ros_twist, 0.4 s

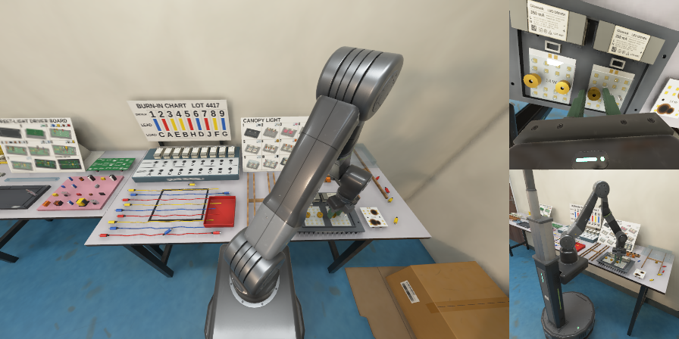R 293 -342 59, 0 1 -100, 32 -95 0, 32. Base. Head 0 45. Camera -87 -2 709, 71 0 -71, 0 -100 0

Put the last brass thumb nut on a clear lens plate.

twist: {linear: {x: 0.110, y: -0.094, z: 0.094}, angular: {x: 0.00, y: 0.00, z: 0.32}}
gripper: {position: 0.032}
cmd_vel: {linear: {x: 0.000, y: 0.000}, angular: {z: 0.000}}
head: {pan: 0.00, tilt: 0.00}
